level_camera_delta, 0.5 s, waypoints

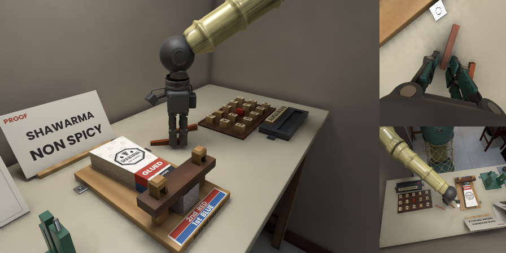R -30 335 587, 0 100 0, -9 0 100, 27. Camera 361, 1 46 89, 100 -1 0

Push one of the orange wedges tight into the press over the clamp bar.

R500505500500501500473
